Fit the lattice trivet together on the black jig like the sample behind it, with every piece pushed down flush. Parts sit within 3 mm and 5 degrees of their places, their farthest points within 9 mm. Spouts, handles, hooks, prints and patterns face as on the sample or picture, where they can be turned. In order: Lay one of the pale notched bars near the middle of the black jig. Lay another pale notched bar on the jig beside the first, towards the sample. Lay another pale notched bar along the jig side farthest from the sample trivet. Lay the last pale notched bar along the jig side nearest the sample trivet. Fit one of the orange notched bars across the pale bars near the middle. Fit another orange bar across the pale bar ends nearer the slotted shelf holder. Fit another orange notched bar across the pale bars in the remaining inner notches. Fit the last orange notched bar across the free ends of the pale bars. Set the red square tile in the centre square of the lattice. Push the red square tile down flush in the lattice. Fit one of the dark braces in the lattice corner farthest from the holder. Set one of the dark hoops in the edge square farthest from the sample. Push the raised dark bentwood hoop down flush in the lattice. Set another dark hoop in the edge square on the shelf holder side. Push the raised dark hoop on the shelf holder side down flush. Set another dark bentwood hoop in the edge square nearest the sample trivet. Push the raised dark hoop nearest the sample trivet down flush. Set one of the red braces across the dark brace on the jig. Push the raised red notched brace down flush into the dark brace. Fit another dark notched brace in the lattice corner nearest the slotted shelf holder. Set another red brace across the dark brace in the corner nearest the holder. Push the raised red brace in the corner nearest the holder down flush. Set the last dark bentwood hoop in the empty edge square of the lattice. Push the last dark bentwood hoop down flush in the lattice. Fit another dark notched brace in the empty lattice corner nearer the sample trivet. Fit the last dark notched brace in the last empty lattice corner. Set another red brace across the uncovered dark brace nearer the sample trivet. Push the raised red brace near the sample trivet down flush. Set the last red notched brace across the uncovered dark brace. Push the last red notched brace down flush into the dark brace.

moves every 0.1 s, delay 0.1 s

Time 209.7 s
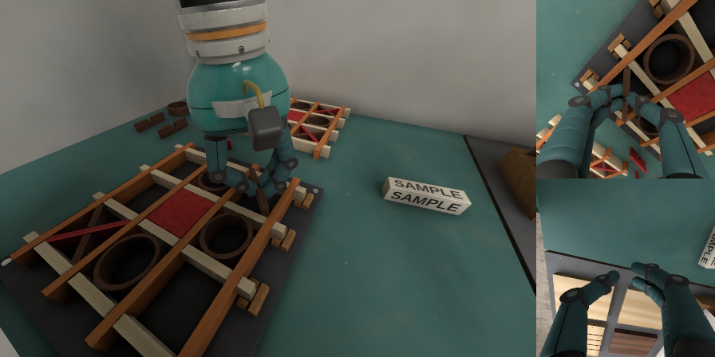C542 R551531253500600501518499598015t500483645i512515647m488516646e607464202 L495544297511599504405512471000t500508644i512491646m488491646e436453336 E542542

L500507500
L500507500
L500508500
L500508500
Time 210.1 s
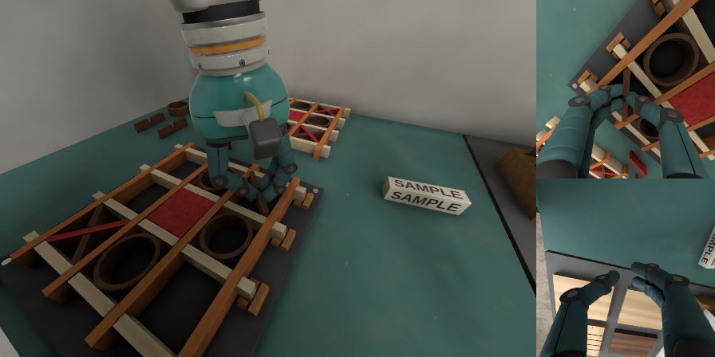C542 R551531253499600501518499598015t500483645i512515647m488516646e607464202 L495546298511599504405511471000t500508644i512491646m488491646e437454336 E542542

L500506500
hold
hold
L500502500t500478488i500520490m500520490
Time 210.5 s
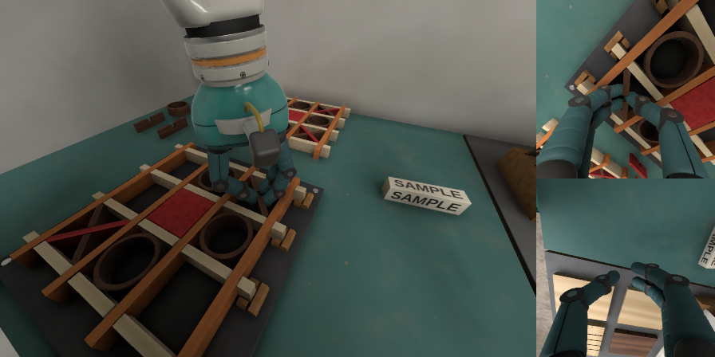C542 R551531253499600501518499598015t500483645i512515647m488516646e607464202 L495547298511599504405512471000t500508644i512491646m488491646e437455336 E542542

L500500500500499500500t500492496i500507497m500507497
Lt500501500i500499500m500499500
L500499500t500502500i500498500m500498500
L500490500t500503500i500497500m500497500
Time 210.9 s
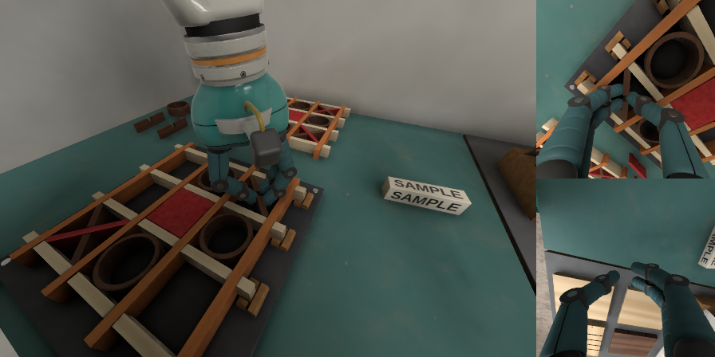C542 R551531253499600501518499598015t500483645i512515647m488516646e607464202 L495547297511599504405512470003t500510645i512490646m488490647e437455336 E542542

L499480504500502500500t500503500i500496500m500496500
L497478520501508500500t500506500i500495500m500494500
L494482538501515501500m500495500
L491489550500520501500i500497500m500497500
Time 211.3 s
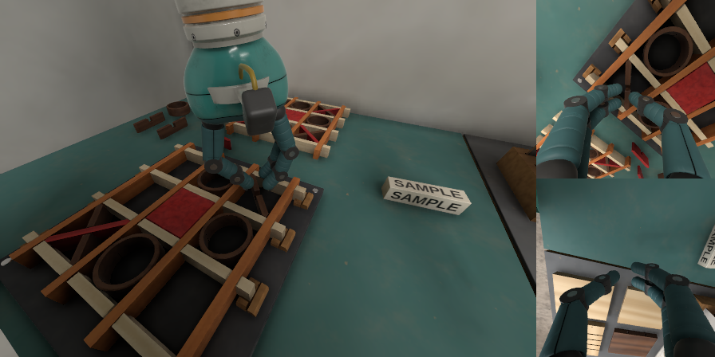C542 R551531253500600501518499598015t500483645i512515647m488516646e607464202 L494539303511599504403512478013t500515645i512486646m488485647e428448334 E542542

L490495554500521501500
L490499556500522501500
L491500556501522501500e486496495
L491501555501522501500
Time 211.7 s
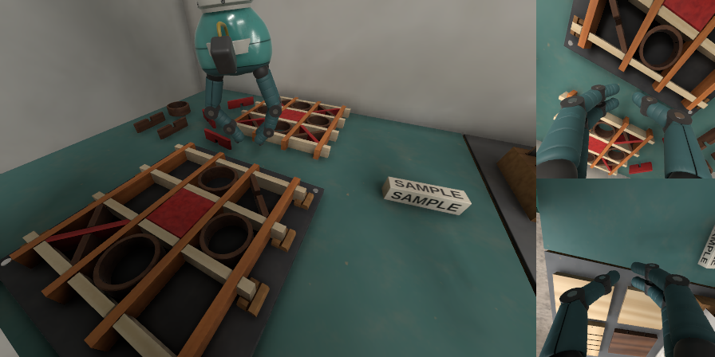C542 R551531253499600501518499598015t500483645i512515647m488516646e607464202 L490537327510599501401510509017t500518645i512484646m488483647e417445331 E542542

L491500555501523501500
L491500556501523501500
L491501555501522500500
L491501555501522500500
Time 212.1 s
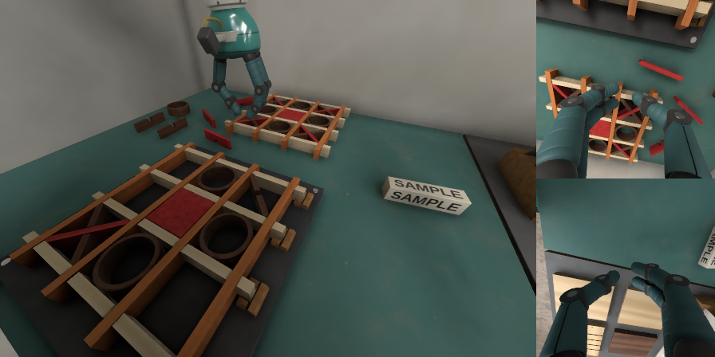C542 R551531253500600501518499598015t500483645i512515647m488516646e607464202 L485537352509600499409508541017t500518645i512483646m488483647e417447331 E542542

L490501556501522501500
L491500556502522501500e519510507
L491501555502522501500e523511507
L491501554502521501500
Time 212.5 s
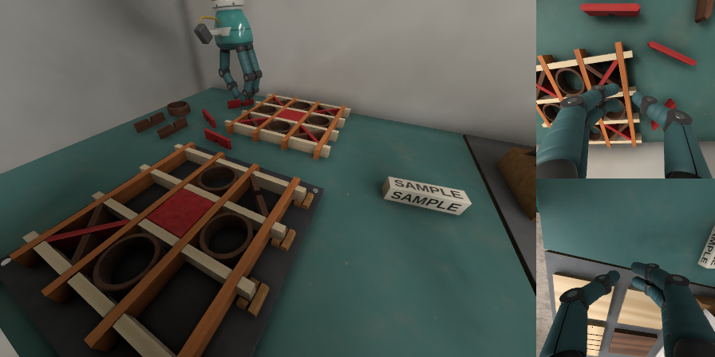C542 R551531253500600501518499598015t500483645i512515647m488516646e607464202 L481537376507600498427507568017t500518645i512483646m488483647e425452334 E542542

L491503551501520501500
L494506538501515500500
L496509522501510500500
L497506511
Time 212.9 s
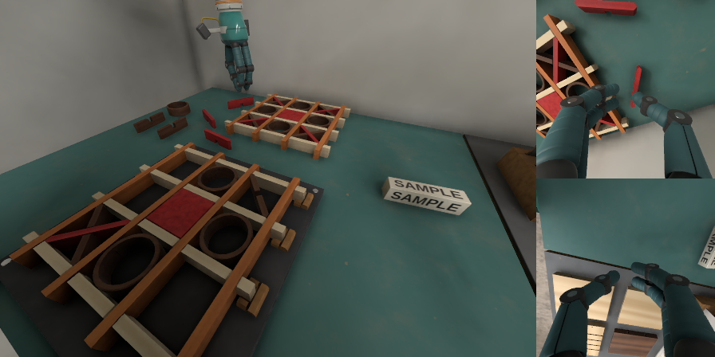C542 R551531253500600501518499598015t500483645i512515647m488516646e607464202 L477539394505600496447506585017t500518645i512483646m488483647e436461336 E542542

L499502504
L500500501501500500500
hold
hold
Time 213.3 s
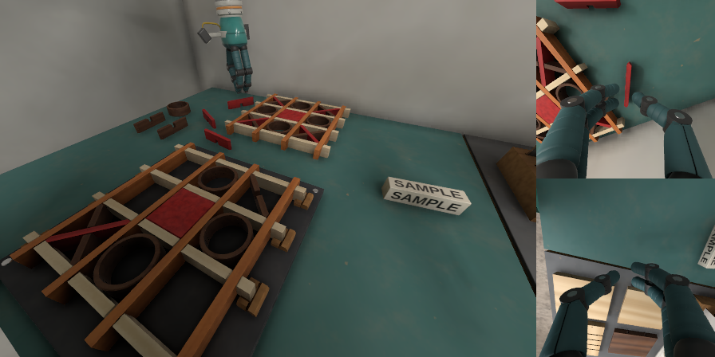C542 R551531253500600501518499598015t500483645i512515647m488516646e607464202 L477540396505600497449505586017t500518645i512483646m488483647e437462336 E542542

hold
L500505500501501501500
L500510500
L500515500501500501500
L500516501
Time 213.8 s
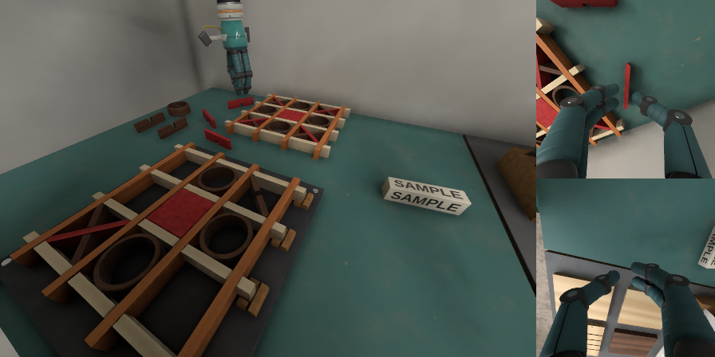C542 R551531253500600501518499598015t500483645i512515647m488516646e607464202 L477543396504600498450504587017t500518645i512483646m488483647e437464336 E542542

L500515500
L501512500
L500507500
hold
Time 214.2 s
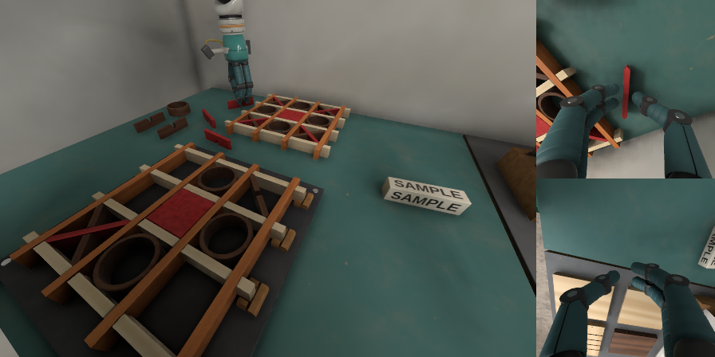C542 R551531253500600501518499598015t500483645i512515647m488516646e607464202 L477549396504600498450503586017t500518645i512483646m488483647e439467336 E542542

hold
Lt500497500i500504500m500504500
Lt500496500m500505500
Li500504500m500505500
Lt500496500i500505500m500505500
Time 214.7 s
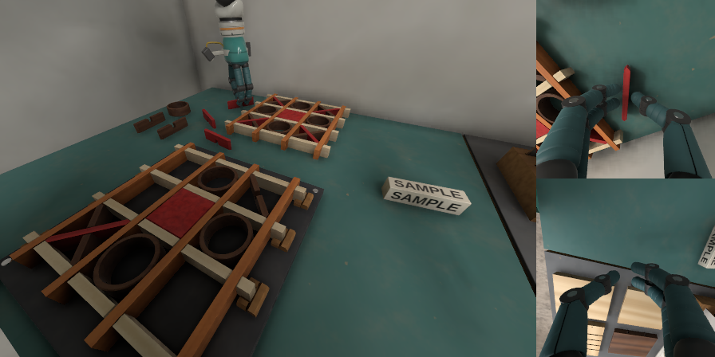C542 R551531253500600501518499598015t500483645i512515647m488516646e607464202 L477549396504600499450503586011t500515645i512486646m488487647e439467336 E542542

Lt500496500m500505500
Lt500496500i500505500m500505500
Lt500501500i500502500m500501500
Lt500489495i500509496m500509496
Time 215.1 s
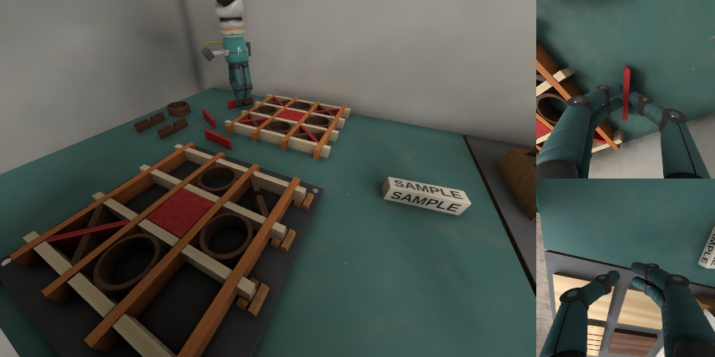C542 R551531253500600501518499598015t500483645i512515647m488516646e607464202 L477549396504600499450503586005t500512646i512490647m488490647e439467336 E542542

Lt500477487i500518491m500518490
Lt500468479i500524486m500525485
Lt500470481
Li500524487m500524487
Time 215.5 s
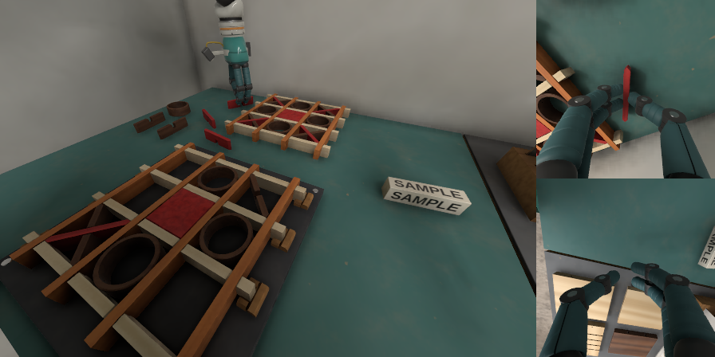C542 R551531253500600501518499598015t500483645i512515647m488516646e607464202 L477549396504600499450503586001t500510644i512491646m488492646e439467336 E542542

hold
hold
L500489500
L501478497e495482501
L503473483500502500500
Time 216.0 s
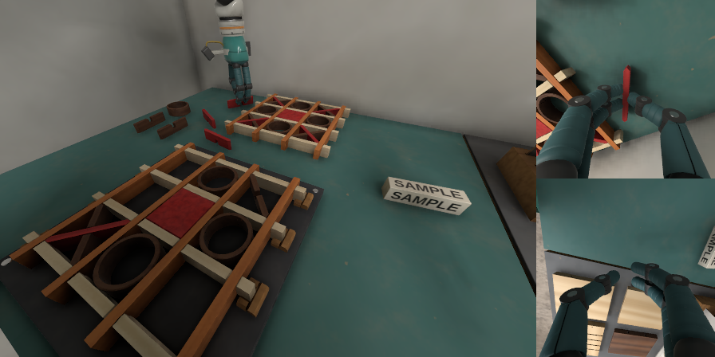C542 R551531253499600501518499598015t500483645i512515647m488516646e607464202 L477545396504600499450503586001t500510644i512491646m488492646e437463336 E542542

L506476465499503500500
L507484453499503500500
L508493447499503500500
L510497443498504500500
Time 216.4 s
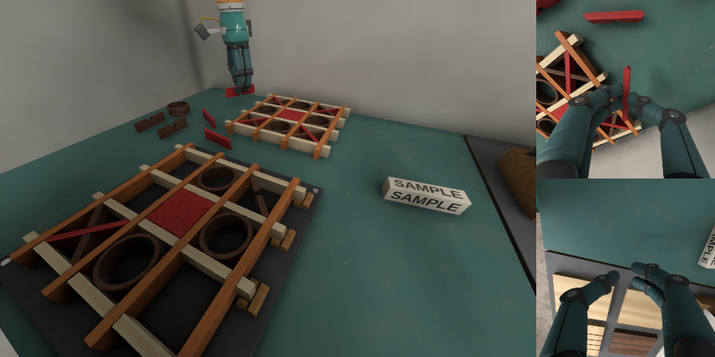C542 R551531253499600501518499598015t500483645i512515647m488516646e607464202 L480537380504600498453503588001t500510644i512491646m488492646e425452334 E542542

L511499443498504500500
L510500443499504500500e489489495
L509500443499504500500e493490496
L510499443498504500500e497493498
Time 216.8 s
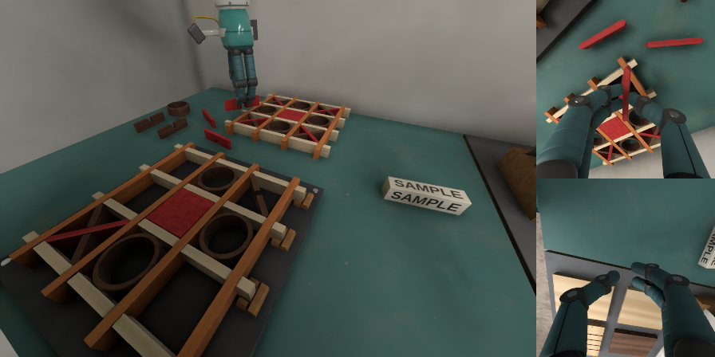C542 R551531253500600501518499598015t500483645i512515647m488516646e607464202 L484537355504600497458504591001t500510644i512491646m488492646e419447332 E542542

L510500443498504500500e499495499
L509499444499504499500
L510498444499504499500
L510501443498504500500
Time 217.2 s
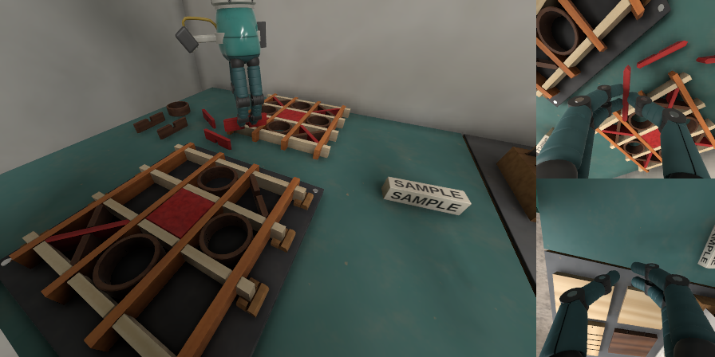C542 R551531253500600501518499598015t500483645i512515647m488516646e607464202 L489537331504600496464505593001t500510644i512491646m488492646e420446332 E542542

L510500444498503500500
L509500446499503500500
L508502449499503500500e528501505
L506506462499503500500
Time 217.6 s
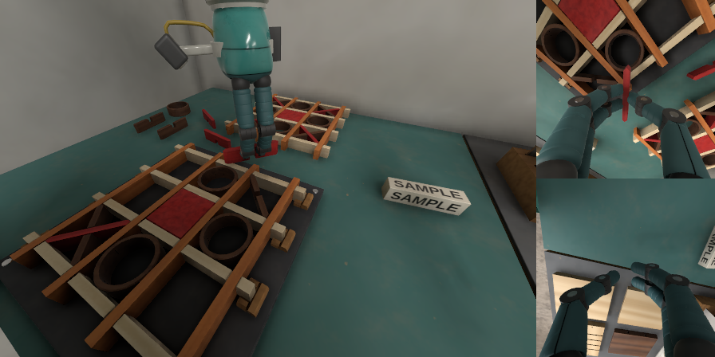C542 R551531253500600501518499598015t500483645i512515647m488516646e607464202 L494537306504600494469507595001t500510644i512491646m488492646e430447334 E542542

L504509477
L502507490
L500502498499500499500
L500500500
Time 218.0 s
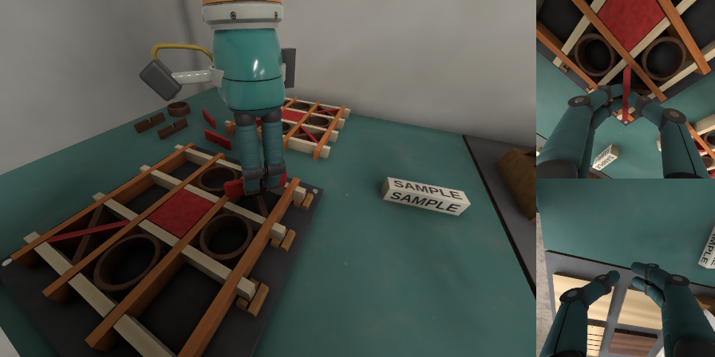C542 R551531253499600501518499598015t500483645i512515647m488516646e607464202 L495540297504600494471507595001t500510644i512491646m488492646e435449335 E542542

hold
hold
hold
L500501501499500500500
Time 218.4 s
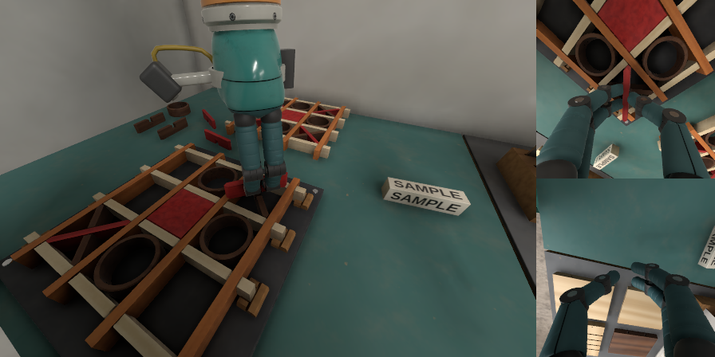C542 R551531253499600501518499598015t500483645i512515647m488516646e607464202 L495540297505600493471508595001t500510644i512491646m488492646e435449335 E542542

L500502501
hold
L500502500
hold
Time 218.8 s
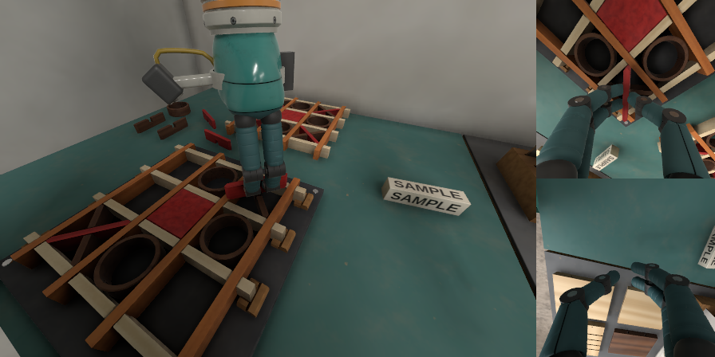C542 R551531253500600501518499598015t500483645i512515647m488516646e607464202 L495541297505600492471509595001t500510644i512491646m488492646e435450335 E542542

hold
hold
L501500500499500499500
L501501501497501498500
L500503501t500472482i500525486m500525486
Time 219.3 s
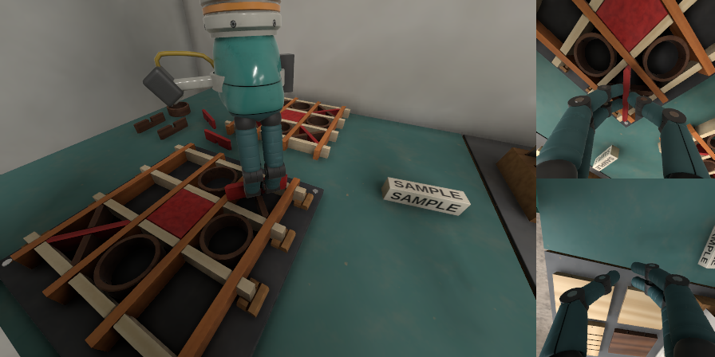C542 R551531253500600501518499598015t500483645i512515647m488516646e607464202 L496541297506599491471510595001t500510644i512491646m488492646e434450335 E542542

L500504500499500500500
L500505500
L500505500
L500504500
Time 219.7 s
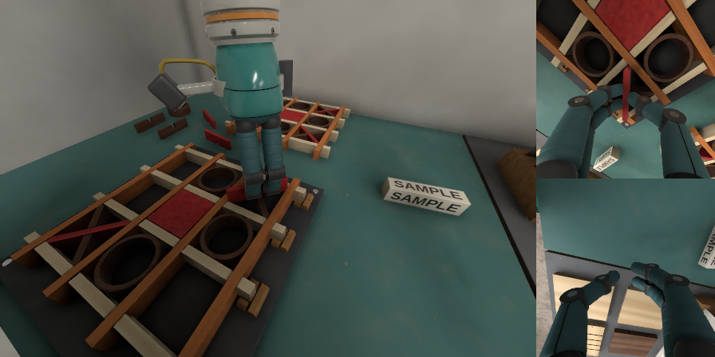C542 R551531253500600501518499598015t500483645i512515647m488516646e607464202 L496543298506599489472512595001t500510644i512491646m488492646e434451335 E542542

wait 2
Lt500485493i500513494m500513494
L500501500t500499500i500501500m500501500
Lt500501500i500499500m500499500
L500500500t500502500i500497500m500498500
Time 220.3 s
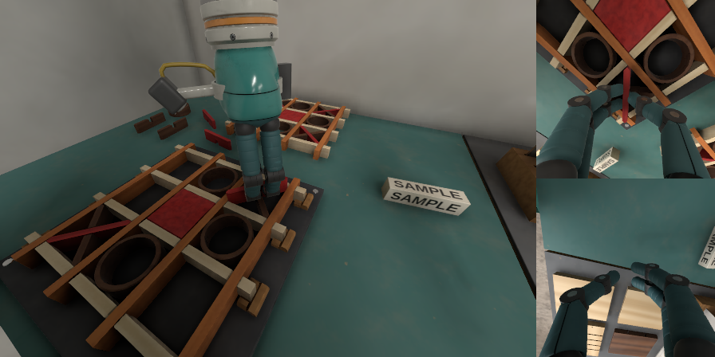C542 R551531253499600501518499598015t500483645i512515647m488516646e607465202 L495543298506599489472512595004t500511644i512490646m488491646e433451335 E542542

L500497500t500502500m500498500
L500493500
L500489500t500501500
L500488501t500500499
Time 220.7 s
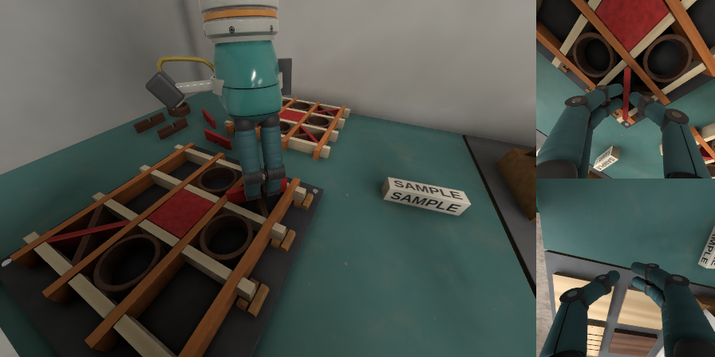C542 R551531253500600501518499598015t500483645i512515647m488516646e607464202 L495541297506599489472512595008t500514645i512488646m488489646e433450335 E542542

L499493506506500502500t500501500i500498500m500497500
L498498510512500504500i500497500
L498501507509500503500t500502501m500497500
hold
